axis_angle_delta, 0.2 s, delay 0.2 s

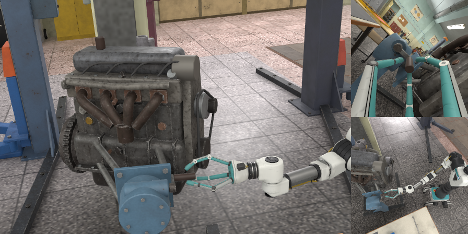R 844 110 842, 98 21 0, 20 -94 29, 42, tips 0 -27 200, 24 13 200, -24 14 200. Camera 668 1348 1606, 15 -91 -40, -99 -14 -7

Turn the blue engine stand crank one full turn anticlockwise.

position: 1.1 0.2 -0.1; rotation: -0.09 0.83 0.54 0.2; gripper: 2.5; thumb: 0.0 1.0 0.0; index: -0.8 -0.5 0.0; middle: 0.8 -0.5 0.0
